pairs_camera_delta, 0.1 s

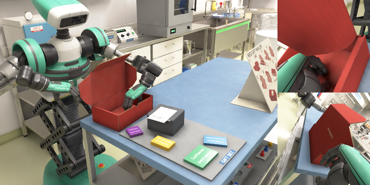R -292 50 1085, 27 84 48, 85 -44 29, 30, tips 15 24 124, 21 69 126, 4 69 125, -13 69 121, -27 72 109. L -26 82 1230, 3 92 39, 94 -16 30, 19, tips 16 -32 123, 21 -63 124, 4 -67 124, -13 -70 121, -27 -72 109. Base. Camera 1424, -3 -92 -39

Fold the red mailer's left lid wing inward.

R: position x=+38 y=+7 z=-14 rotation rx=+0.3 ry=-3.8 rz=-1.3 grip=+1 thumb thumb_x=+0 thumb_y=+0 thumb_z=+0 index index_x=+0 index_y=+0 index_z=+0 middle middle_x=+0 middle_y=-1 middle_z=+0 ring ring_x=+0 ring_y=+0 ring_z=+0 little little_x=+0 little_y=+0 little_z=+0 | L: position x=+1 y=+11 z=+5 rotation rx=+0.3 ry=-0.1 rz=+0.2 grip=+9 thumb thumb_x=-1 thumb_y=+6 thumb_z=+1 index index_x=+0 index_y=-5 index_z=+1 middle middle_x=+0 middle_y=-1 middle_z=+1 ring ring_x=+1 ring_y=+1 ring_z=+0 little little_x=+0 little_y=+0 little_z=+0 | base forward=+0 left=+0 turn_left=+0.0
